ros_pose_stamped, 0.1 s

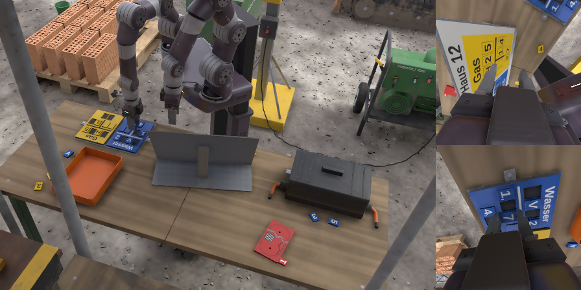R 329 -42 60, 0 -1 -100, 74 68 -1, 37. L 251 214 268, 0 -2 -100, -58 -81 2, 50. Base. Camera 741 1306 1270, -39 -61 -69, -87 50 5
right_pose: {position: {x: 0.3290, y: -0.0419, z: 0.0597}, orientation: {x: 0.402, y: 0.916, z: -0.004, w: 0.001}}
right_gripper: {position: 0.0368}
left_pose: {position: {x: 0.2510, y: 0.2140, z: 0.2683}, orientation: {x: 0.953, y: -0.304, z: 0.005, w: 0.011}}
left_gripper: {position: 0.0498}
base: {forward: 0.0000, left: 0.0000, turn_left: 0.000}

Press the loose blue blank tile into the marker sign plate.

right_pose: {position: {x: 0.3246, y: -0.0354, z: 0.0480}, orientation: {x: 0.402, y: 0.916, z: -0.001, w: 0.000}}
right_gripper: {position: 0.0257}
left_pose: {position: {x: 0.2308, y: 0.2678, z: 0.3036}, orientation: {x: 0.958, y: -0.285, z: -0.002, w: 0.007}}
base: {forward: 0.0000, left: -0.0002, turn_left: 0.000}
